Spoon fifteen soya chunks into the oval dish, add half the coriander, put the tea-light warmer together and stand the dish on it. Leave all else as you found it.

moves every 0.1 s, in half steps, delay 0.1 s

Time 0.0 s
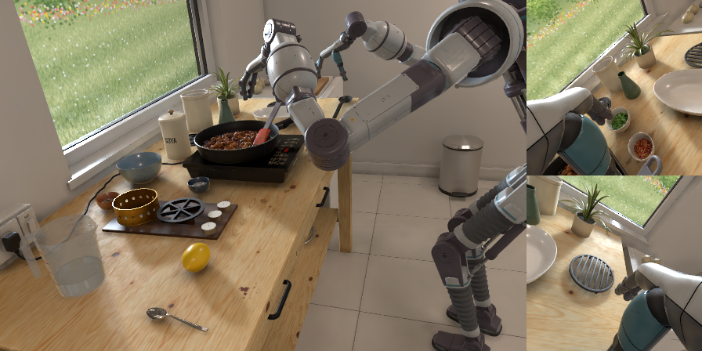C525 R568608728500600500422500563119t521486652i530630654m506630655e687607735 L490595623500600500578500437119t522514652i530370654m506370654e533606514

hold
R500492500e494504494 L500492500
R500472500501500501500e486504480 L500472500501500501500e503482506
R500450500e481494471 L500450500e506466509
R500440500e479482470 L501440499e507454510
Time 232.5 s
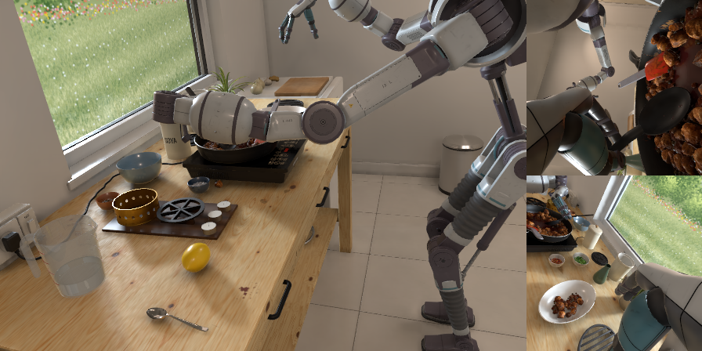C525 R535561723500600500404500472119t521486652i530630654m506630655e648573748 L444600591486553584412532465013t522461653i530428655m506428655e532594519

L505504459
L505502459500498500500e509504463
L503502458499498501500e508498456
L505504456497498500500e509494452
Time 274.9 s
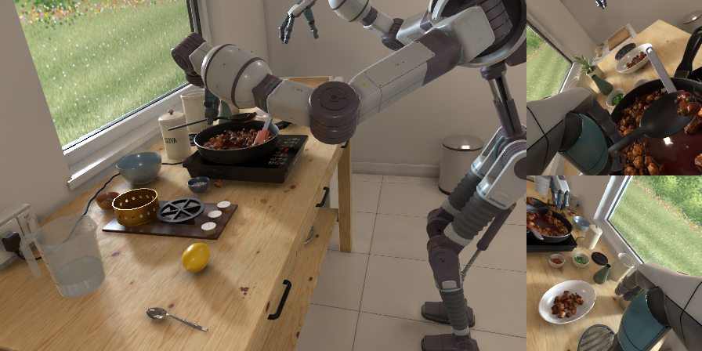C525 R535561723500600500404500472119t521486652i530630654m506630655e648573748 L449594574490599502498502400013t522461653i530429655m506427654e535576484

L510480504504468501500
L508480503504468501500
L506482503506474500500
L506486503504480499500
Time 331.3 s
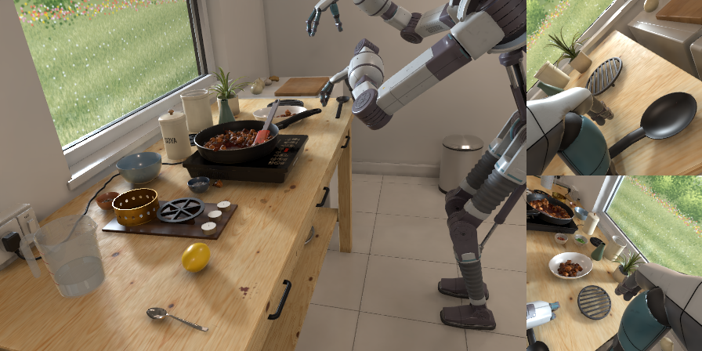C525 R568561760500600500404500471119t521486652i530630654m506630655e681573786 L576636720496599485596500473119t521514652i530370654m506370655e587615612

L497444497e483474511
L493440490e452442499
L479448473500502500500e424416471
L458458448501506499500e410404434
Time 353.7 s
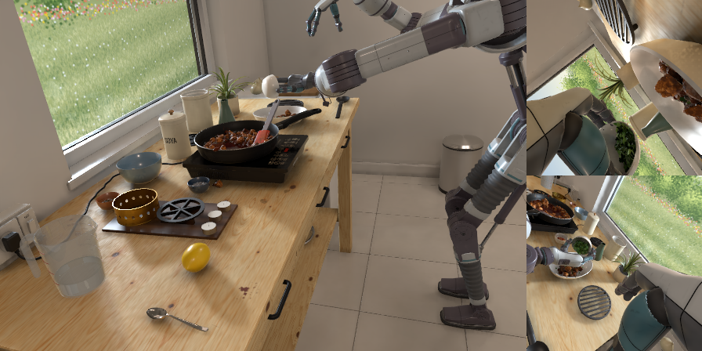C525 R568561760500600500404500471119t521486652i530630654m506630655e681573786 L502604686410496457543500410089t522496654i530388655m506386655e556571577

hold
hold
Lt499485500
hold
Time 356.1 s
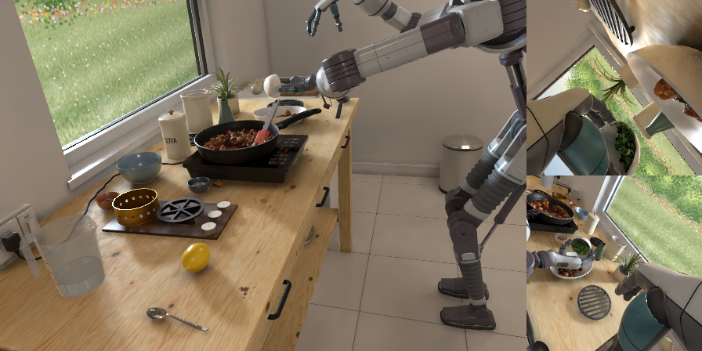C525 R568561761500600500404500471119t521486652i530630654m506630655e681573786 L502604686410490457543500410089t522497654i530388655m506386655e556571578

L514500506
L507500504
L486498494
L487498493
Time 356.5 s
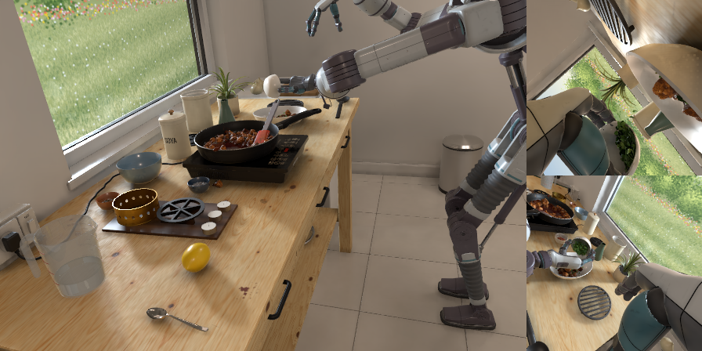C525 R568561760500600500404500471119t521486652i530630654m506630655e681573786 L503604686410490457543500410089t522497654i530388655m506386655e556571578

L503500500
L510500504
hold
hold
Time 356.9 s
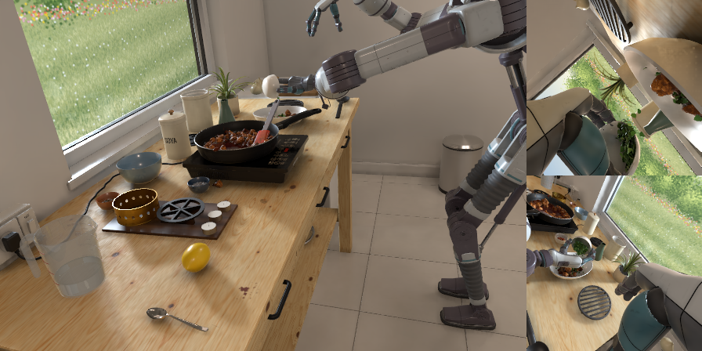C525 R568561760500600500404500471119t521486652i530630654m506630655e681573786 L502604686410490457543500410089t522497654i530388655m506386655e556572578

hold
hold
L500500500
hold
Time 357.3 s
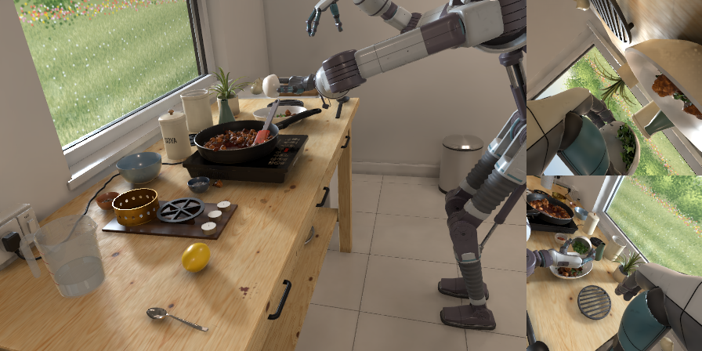C525 R568561760500600500404500471119t521486652i530630654m506630655e681573786 L502604686410490457543500410089t522497654i530388655m506386655e556572578

hold
hold
hold
hold
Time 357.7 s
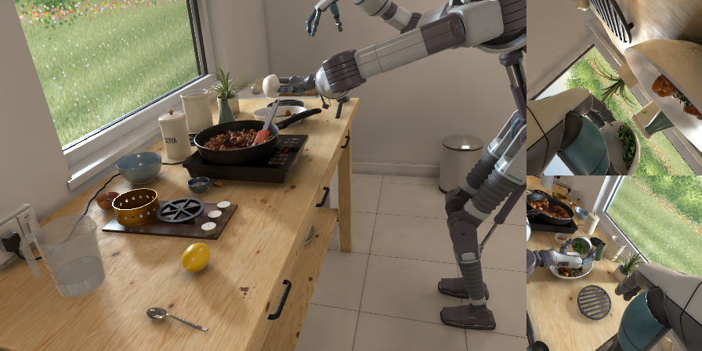C525 R568561760500600500404500471119t521486652i530630654m506630655e681573786 L502604686410490457543500410089t522497654i530388655m506386655e556572578

hold
hold
hold
hold
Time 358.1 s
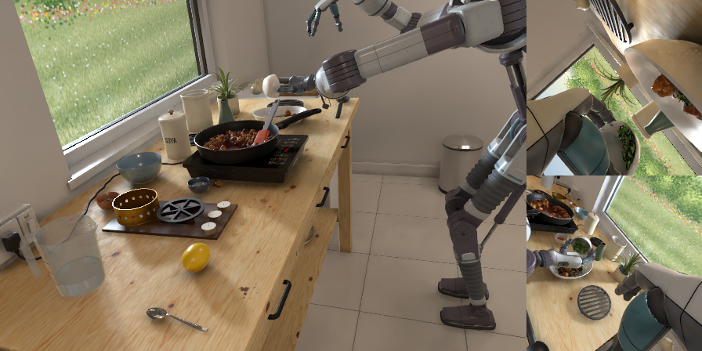C525 R568561760500600500404500471119t521486652i530630654m506630655e681573786 L502604686410490457543500410089t522497654i530388655m506386655e556572578

hold
hold
hold
hold
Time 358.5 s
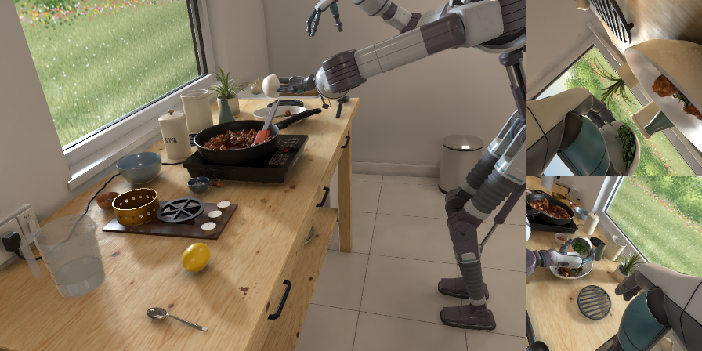C525 R568561760500600500404500471119t521486652i530630654m506630655e681573786 L502604686410490457543500410089t522497654i530388655m506386655e556572578

hold
hold
hold
hold
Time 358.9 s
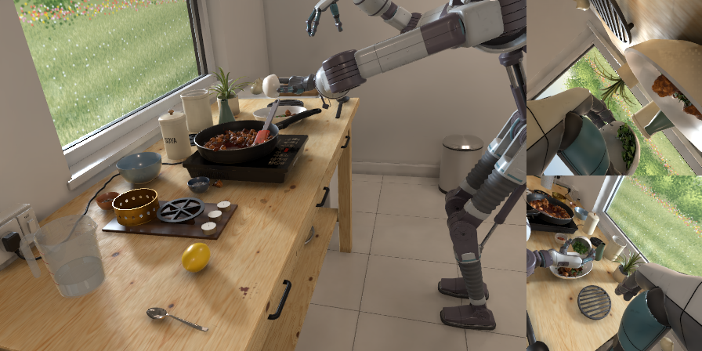C525 R568561760500600500404500471119t521486652i530630654m506630655e681573786 L502604686410490457543500410089t522497654i530388655m506386655e556572578

hold
hold
hold
hold
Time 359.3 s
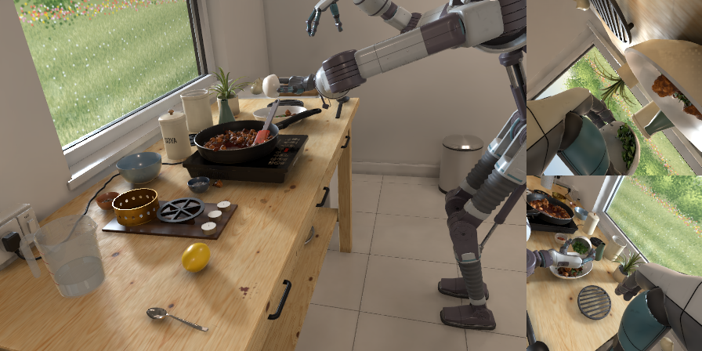C525 R568561760500600500404500471119t521486652i530630654m506630655e681573786 L502604686410490457543500410089t522497654i530388655m506386655e556572578

hold
hold
hold
hold
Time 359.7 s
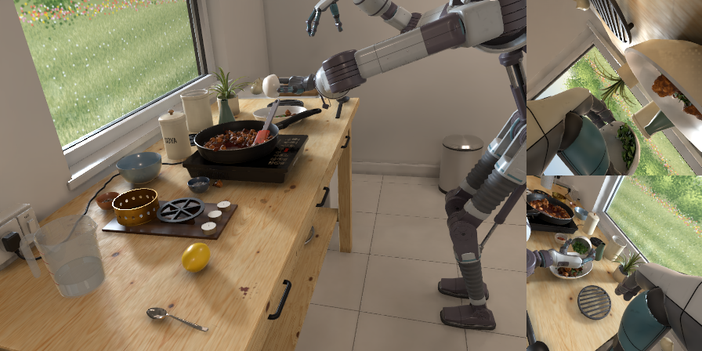C525 R568561760500600500404500471119t521486652i530630654m506630655e681573786 L502604686410490457543500410089t522497654i530388655m506386655e556572578

hold
hold
Lt501484500
hold
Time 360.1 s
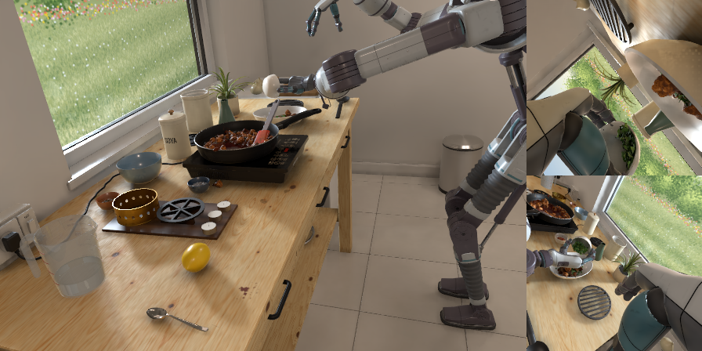C525 R568561760500600500404500471119t521486652i530630654m506630655e681573786 L502604686410490457543500410089t522497654i530388655m506386655e556572578

hold
hold
hold
hold
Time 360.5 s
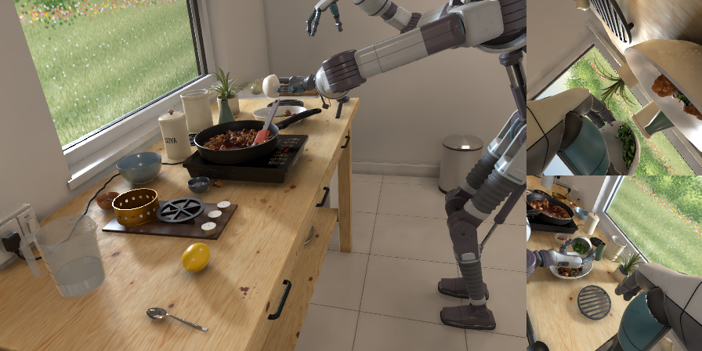C525 R568561760500600500404500471119t521486652i530630654m506630655e681573786 L502604686410490457543500410089t523496654i530388655m506386655e556572578

hold
hold
hold
hold
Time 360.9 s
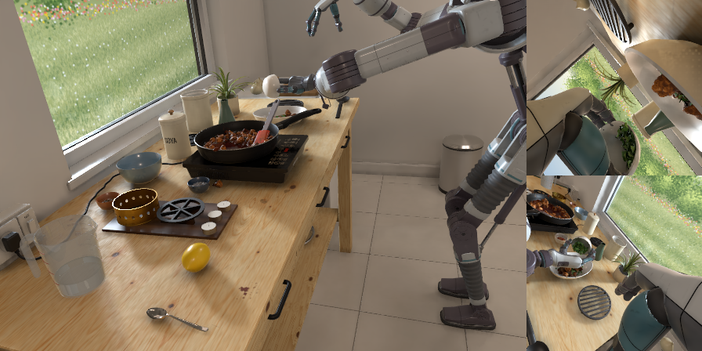C525 R568561760500600500404500471119t521486652i530630654m506630655e681573786 L502604686410490457543500410089t523496654i530388655m506386655e556572578

Lt499485500i499511500
hold
hold
hold
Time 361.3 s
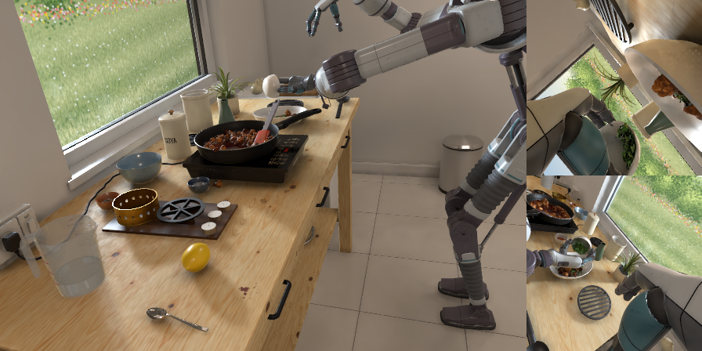C525 R568561760500600500404500471119t521486652i530630654m506630655e681573786 L502604686410490457543500410089t522497653i530389655m506387655e556572578

hold
hold
hold
hold
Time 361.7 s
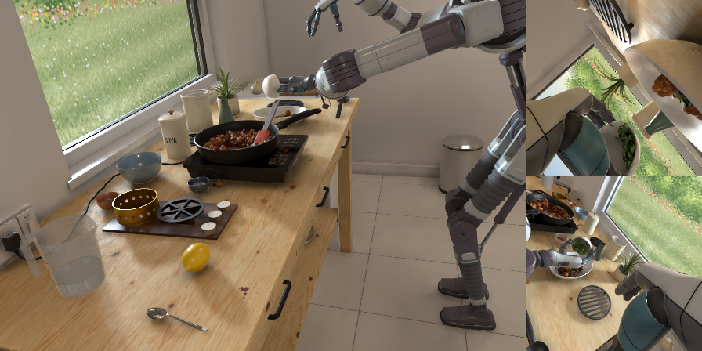C525 R568561760500600500404500471119t521486652i530630654m506630655e681573786 L502604686410490457543500410089t522497653i530389655m506387655e556572578

hold
hold
hold
hold
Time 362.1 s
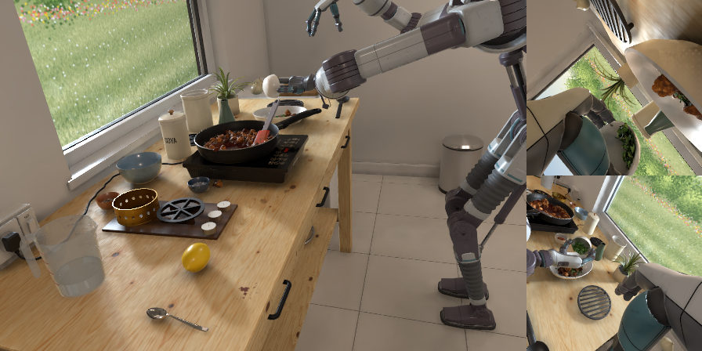C525 R568561760500600500404500471119t521486652i530630654m506630655e681573786 L502604686410490457543500410089t522497653i530389655m506387655e556572578

hold
hold
hold
hold
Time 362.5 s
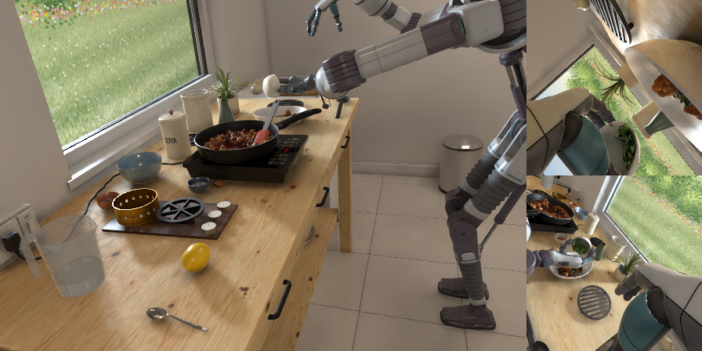C525 R568561760500600500404500471119t521486652i530630654m506630655e681573786 L502604686410490457543500410089t522497653i530389655m506387655e556572578

hold
hold
hold
hold
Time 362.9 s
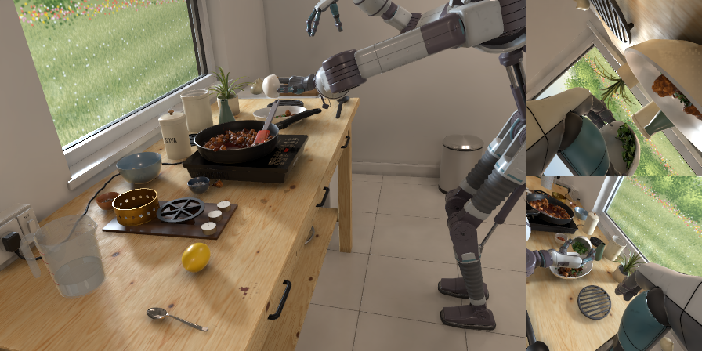C525 R568561760500600500404500471119t521486652i530630654m506630655e681573786 L502604686410490457543500410089t522497653i530389655m506387655e556572578

Lt498484500i499510500
hold
hold
hold
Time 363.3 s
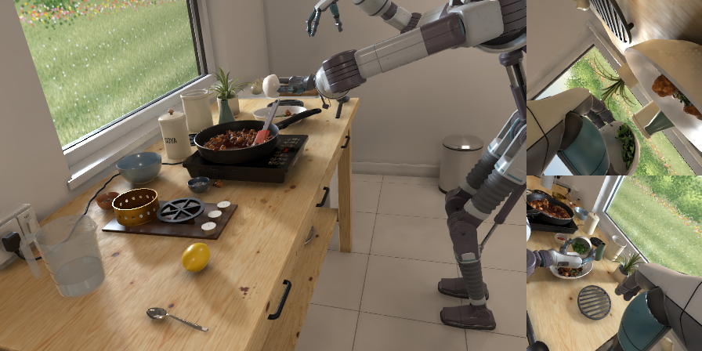C525 R568561760500600500404500471119t521486652i530630654m506630655e681573786 L502604686410490457543500410089t521497653i530389655m506387655e556572578

L503500500499500504500e498494507
L504500501497500506500
L508500506497500506500
L510502504t500484501
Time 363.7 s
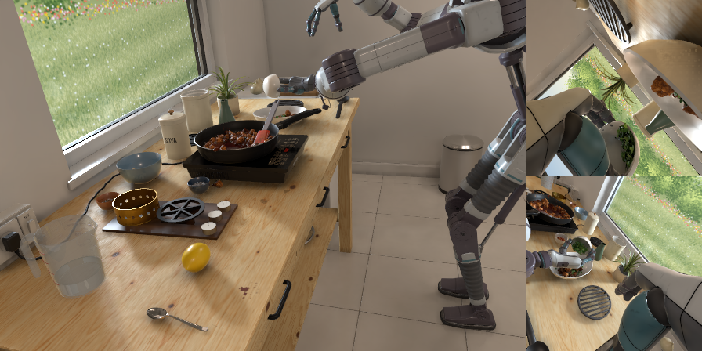C525 R568561760500600500404500471119t521486652i530630654m506630655e681573786 L503604687410487458543500410089t521497653i530389655m506387655e556571579

L497502497
L482500490
L493498496
L514500506
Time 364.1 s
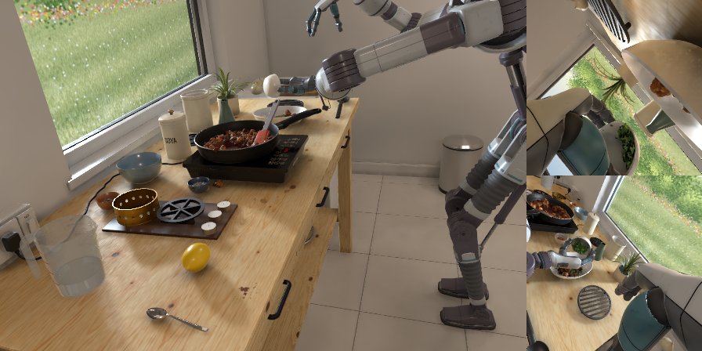C525 R568561760500600500404500471119t521486652i530630654m506630655e681573786 L502604686411486457543500410089t521497653i530389655m506387655e556571579

L507500504
L486498494
L486498494
L503500500
